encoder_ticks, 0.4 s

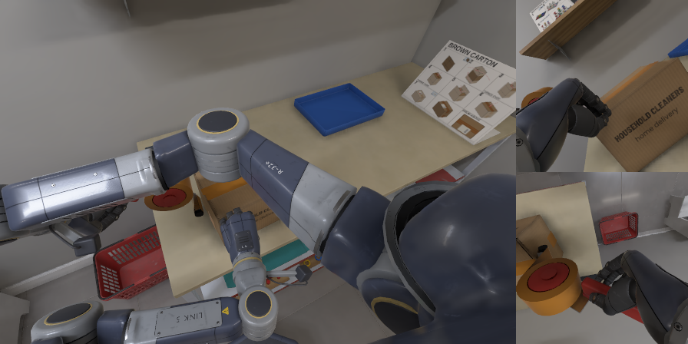R joints -22 85 -87 62 52 -102 -46, 502 88 309, 66 -65 -36, -7 43 -90, 15, tips 19 28 124, 22 60 126, 5 56 125, -12 52 121, -27 54 108. L joints -7 39 -102 95 -39 -93 94, 375 -144 197, 62 -17 -77, -74 20 -64, 0, tips 13 -43 122, 23 -50 126, 4 -51 125, -12 -51 122, -28 -53 110. Torso joints 746. Base. Head -29 51. Camera 102 -35 752, 56 -30 -77, -48 -88 0
1800,3011,1063,2750,2636,884,1520,15,19,28,124,22,60,126,5,56,125,-12,52,121,-27,54,108,1973,2489,892,3129,1603,991,3118,0,13,-43,122,23,-50,126,4,-51,125,-12,-51,122,-28,-53,110,746,0,0,2048,1723,2623

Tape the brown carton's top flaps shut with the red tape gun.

1788,3011,1054,2740,2639,880,1489,0,8,64,108,20,35,115,4,47,121,-12,48,119,-27,54,108,1973,2488,892,3129,1602,991,3118,0,14,-44,122,22,-50,126,4,-50,125,-12,-51,122,-28,-53,110,746,0,0,2048,1723,2623
